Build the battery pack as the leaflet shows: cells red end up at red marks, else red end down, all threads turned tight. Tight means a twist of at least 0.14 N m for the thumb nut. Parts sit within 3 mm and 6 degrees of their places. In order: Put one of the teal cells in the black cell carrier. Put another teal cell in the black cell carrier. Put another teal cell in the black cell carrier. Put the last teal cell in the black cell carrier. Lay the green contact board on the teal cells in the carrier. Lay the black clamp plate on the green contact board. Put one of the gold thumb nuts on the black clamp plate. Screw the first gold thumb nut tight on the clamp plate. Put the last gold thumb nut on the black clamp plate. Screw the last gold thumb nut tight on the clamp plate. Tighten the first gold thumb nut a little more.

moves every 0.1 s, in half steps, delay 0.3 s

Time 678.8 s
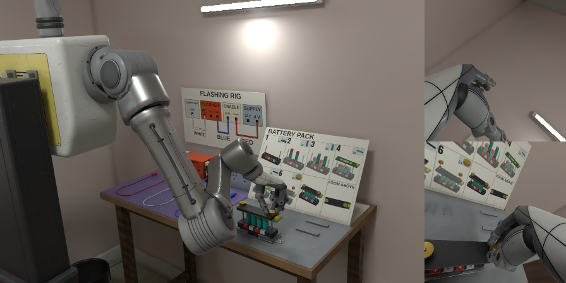C515 R539639542500600501596500527011t516537634i525562634m507567635r488547560e492602449 L394513656592483535539536416104t509510633i525388635m507387635r489387631e297587590

Rt500528488
Rt500515495i499495498m500491496
Rt500500499i500500499m500499500
Rt500499500m500501500
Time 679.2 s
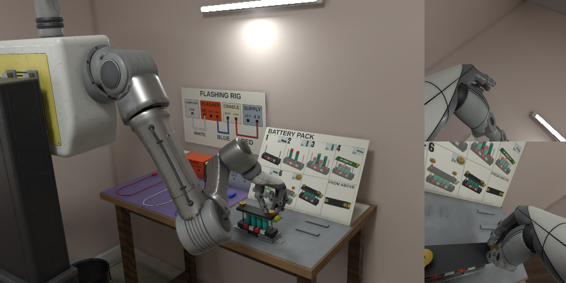C515 R539639542500600501597500522011t516537634i525561634m507567635r488547560e491604452 L394513656592483535539536416104t509510633i525388635m507387635r489387631e297587590

Ri500501500
Rt500501500m500501500
Rt500500499i500501500m500501500
Rt499496500i500505500m500505500
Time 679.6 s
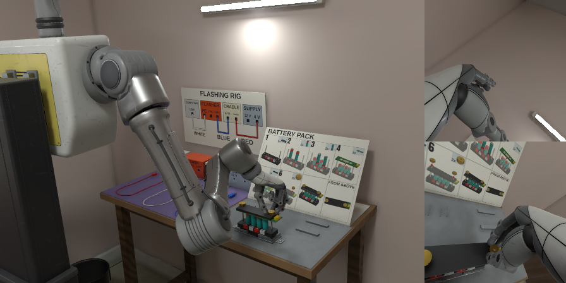C515 R539639542500600501598500522015t516534634i526562634m507568635r488547560e491604452 L394513656592483535539536416104t509510633i525388635m507387635r489387631e297587590

R500498497t499491500i500512501m500508500r500498505
Rt499491501i500514501r500499505
Rt499495500i500509500m500503500r501499506
Ri500502500r501499506
Rm500499500
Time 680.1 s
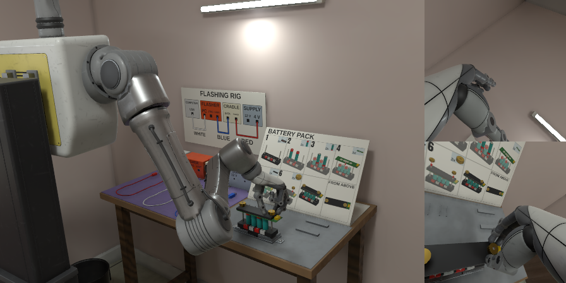C515 R540639542500600500598500522029t515528634i526572635m507575635r489545563e491604452 L394513656592483535539536416104t509510633i525388635m507387635r489387631e297587590

Rr500499504
Ri500499500
hold
hold
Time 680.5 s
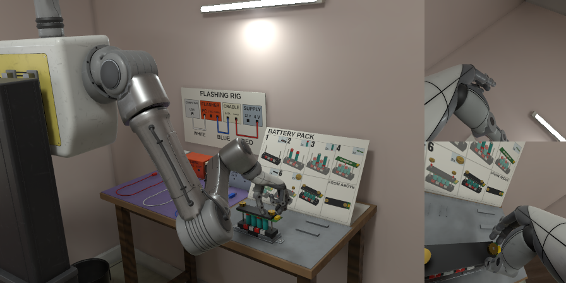C515 R540639542500600500598500522035t514526634i526576635m507576635r489544570e491604452 L394513656592483535539536416104t509510633i525388635m507387635r489387631e297587590

R500496497
R500494497
R499488498
R499482498
R498478497500500497500
R491474494501496492500
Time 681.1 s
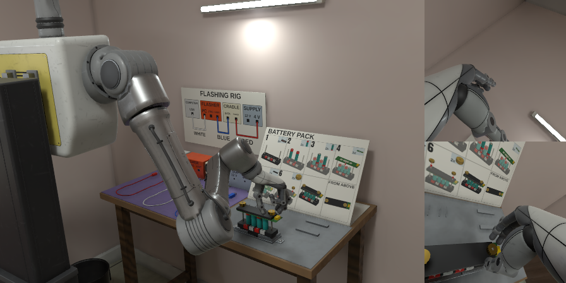C515 R540638542500600500597500522034t514526634i526576635m507576635r489544571e491604452 L394513656592483535539536416104t509510633i525388635m507387635r489387631e297587590

R482466489504490482500
R474454482507486475500
R468442476511482467500e484478437
R463432473514476462500
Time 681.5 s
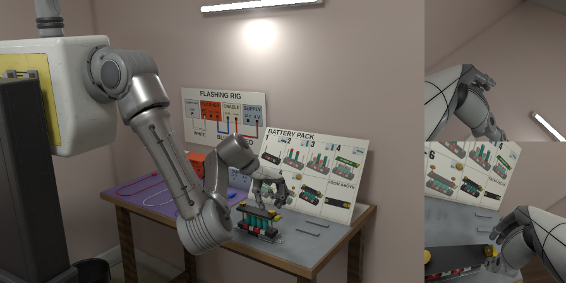C515 R539633541504600501597496524034t514526634i526576635m507576635r489544571e491604451 L394513656592483535539536416104t509510633i525388635m507387635r489387631e297587590

R459430471518474460500
R459430471519474459500
R463438473520476463500e464456414
R468450476519478469500e469456424
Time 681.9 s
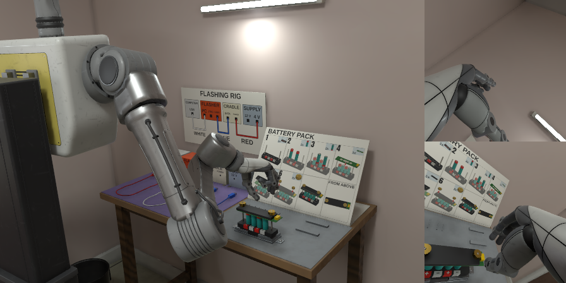C515 R533620537528595512588470536034t514526634i526576635m507576635r489544571e487600438 L394513656592483535539536416104t509510633i525388635m507387635r489387631e297587590

R476468481517482475500
R482486486513488483500
R490496493507492490500
R495500496
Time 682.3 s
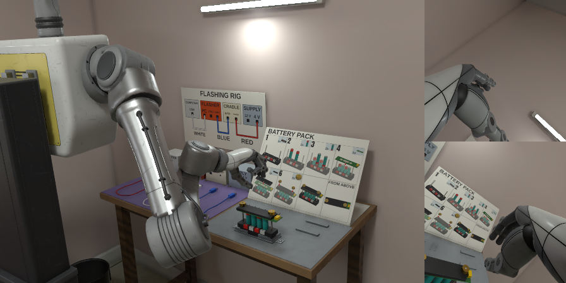C515 R526608533548583529571444543034t514526634i526576635m507576635r489544571e480591421 L394513656592483535539536416104t509510633i525388635m507387635r489387631e297587590

hold
hold
R500500497
hold
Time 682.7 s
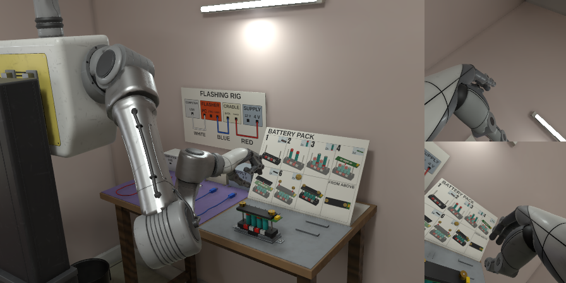C515 R525607532551579535565438544034t514526634i526576635m507576635r489544571e476588416 L394513656592483535539536416104t509510633i525388635m507387635r489387631e297587590

hold
hold
hold
hold
hold
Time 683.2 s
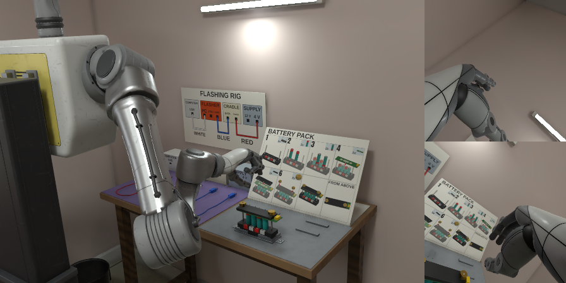C515 R525607532551579535565438544034t514526634i526576635m507576635r489544571e476588415 L394513656592483535539536416104t509510633i525388635m507387635r489387631e297587590

hold
hold
hold
hold
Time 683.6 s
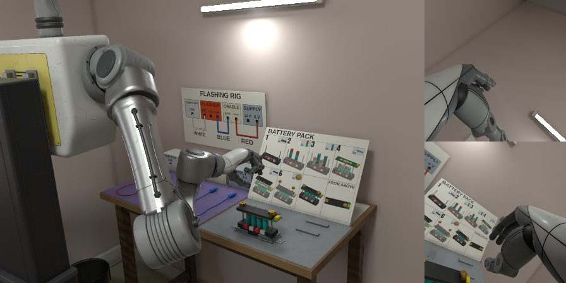C515 R525607532551579535565438544034t514526634i526576635m507576635r489544571e476588415 L394513656592483535539536416104t509510633i525388635m507387635r489387631e297587590

hold
hold
hold
hold
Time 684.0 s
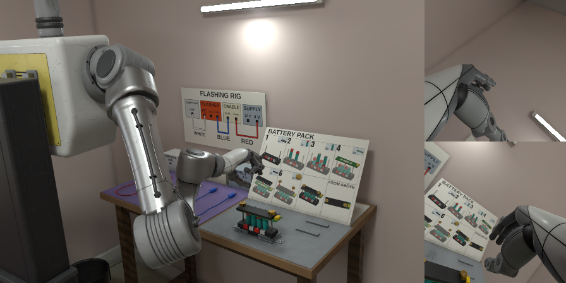C515 R525607532551579535565438544034t514526634i526576635m507576635r489544571e476588415 L394513656592483535539536416104t509510633i525388635m507387635r489387631e297587590

done
